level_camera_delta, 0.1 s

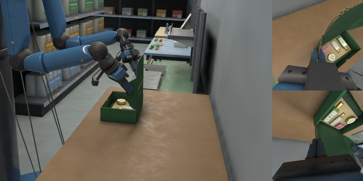R -14 403 1251, 54 76 35, -55 1 83, 6. L 28 404 1527, 42 76 -49, -77 1 -64, 6. Base. Camera 573, 1 31 95, 100 -4 0

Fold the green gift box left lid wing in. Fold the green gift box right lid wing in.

R493501510500525497498 L491502492499476496499 B500500500
